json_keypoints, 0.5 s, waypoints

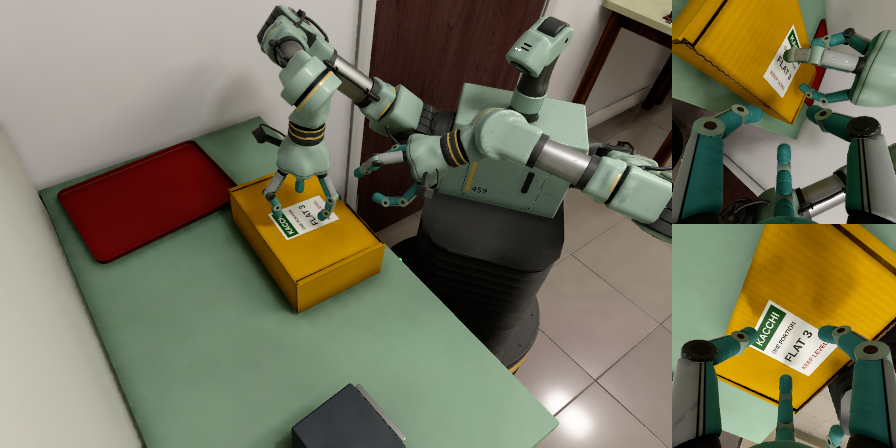R 398 -381 122, 8 -7 -99, -76 65 -11, 78, tips 0 -42 147, 42 27 147, -41 26 147. L 326 -261 162, 6 -81 -59, 55 -47 70, 56, tips 0 37 147, 31 -18 146, -31 -18 146. Base. Camera 1016 -151 768, -67 -17 -73, -29 96 4
{"right": {"points": [388.8, -372.4, 241.8, 435.4, -412.5, 127.7, 361.3, -349.3, 117.2], "thumb": [0.0, -42.1, 146.8], "index": [42.3, 27.4, 146.8], "middle": [-40.5, 26.4, 146.8]}, "left": {"points": [319.1, -163.9, 232.5, 347.3, -278.4, 188.3, 305.6, -242.9, 135.4], "thumb": [0.0, 37.1, 147.0], "index": [30.8, -18.1, 146.5], "middle": [-30.7, -17.7, 146.5]}, "base": [0.0, 0.0, 0.000]}

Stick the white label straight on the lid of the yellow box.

{"right": {"points": [292.3, -408.7, 309.8, 336.1, -446.5, 195.4, 267.9, -388.2, 185.6], "thumb": [0.0, -43.0, 146.8], "index": [37.6, 21.8, 146.9], "middle": [-37.3, 22.0, 146.9]}, "left": {"points": [320.2, -130.8, 259.3, 349.3, -246.2, 216.4, 305.6, -208.9, 160.9], "thumb": [0.0, 38.3, 146.9], "index": [32.8, -19.1, 146.4], "middle": [-32.7, -18.7, 146.4]}, "base": [0.2, 0.2, 0.000]}
